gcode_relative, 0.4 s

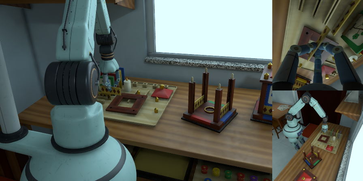R 482 157 106, 0 1 -100, 100 -6 0, 1, tips 0 -10 146, 6 5 145, -5 5 146. Base. Camera -539 -408 660, 82 35 -45, 36 -93 -6

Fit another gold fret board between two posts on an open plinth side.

G91 G1 X-6.7 Y-100.1 Z36.2 A0.0 B0.4 C-3.3 S0.0
